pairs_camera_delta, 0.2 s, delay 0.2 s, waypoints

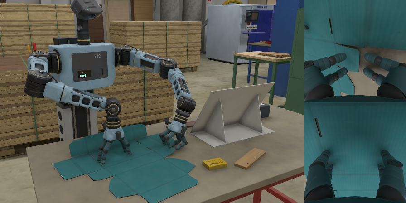R -164 234 1242, 0 96 28, 80 -16 57, 112, tips 19 -66 131, 19 66 131, -19 66 131, -19 -66 131. L 80 219 1312, -34 94 1, 73 26 64, 34, tips 19 25 110, 19 -25 110, -19 -25 109, -19 25 109. Base. Camera 1388, 0 -96 -28

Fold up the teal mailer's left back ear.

R: position x=-2 y=+14 z=+5 rotation rx=+0.3 ry=-0.6 rz=-0.4 grip=-10 thumb thumb_x=+0 thumb_y=+6 thumb_z=+3 index index_x=+0 index_y=-8 index_z=+3 middle middle_x=+0 middle_y=-6 middle_z=+2 ring ring_x=+0 ring_y=+8 ring_z=+2 | L: position x=+1 y=+5 z=+1 rotation rx=+0.2 ry=+0.2 rz=-0.2 grip=-1 thumb thumb_x=+0 thumb_y=+0 thumb_z=+0 index index_x=+0 index_y=+0 index_z=+0 middle middle_x=+0 middle_y=+0 middle_z=+0 ring ring_x=+0 ring_y=+0 ring_z=+0 | base forward=+0 left=+0 turn_left=+0.0
